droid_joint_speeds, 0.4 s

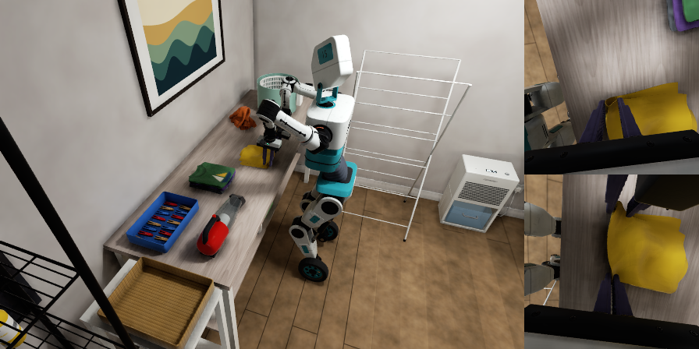R joints 98 12 -98 120 82 -84 19, 338 10 41, 20 2 -98, 98 0 20, 4. L joints 137 28 -140 133 -75 46 172, 335 149 40, 7 -2 -100, 100 1 7, 26. Torso joints 335. Base. Camera -154 1512 1111, 28 -73 -62, -93 -36 0

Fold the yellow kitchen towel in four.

[0.00, 0.00, 0.00, 0.00, 0.00, 0.00, 0.00, 1.00, 0.03, 0.01, 0.02, -0.01, 0.08, 0.04, -0.07, 0.80, 0.001, 0.000, 0.000, 0.000]
